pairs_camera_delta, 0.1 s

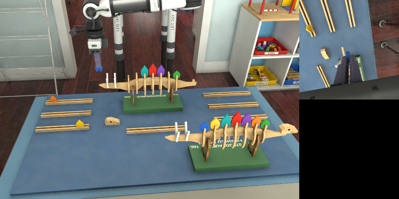R -209 -144 1077, -1 81 59, -9 -59 81, 5. Base. Camera 739, 1 -81 -59

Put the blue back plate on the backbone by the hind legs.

position x=+53 y=-4 z=-9 rotation rx=+0.1 ry=+0.1 rz=-0.2 grip=-5 | base forward=+0 left=+0 turn_left=+0.0
